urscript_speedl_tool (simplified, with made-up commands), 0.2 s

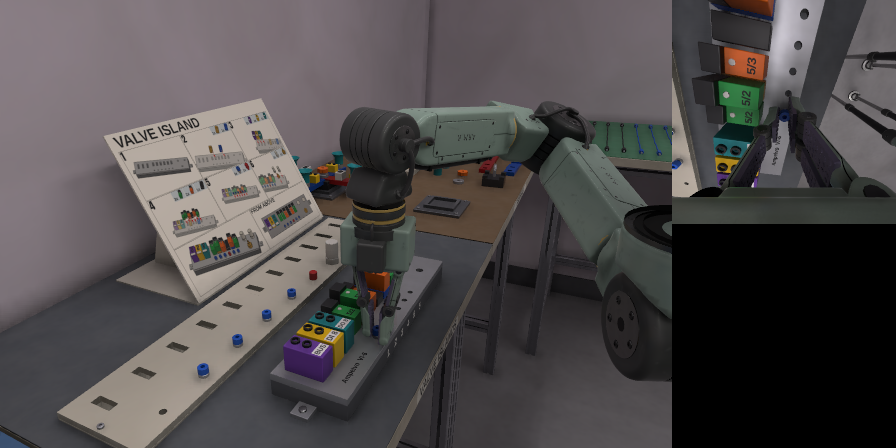R 48 373 559, 0 100 0, 96 0 -29, 11. Base. Camera 425, -1 38 93, 100 2 0

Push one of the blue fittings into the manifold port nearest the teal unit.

speedl(in_tool([0.000, 0.000, -0.003, 0.00, 0.00, 0.00]), a=5)
rq_move(255)
set_base([0.000, 0.000, 0.00])
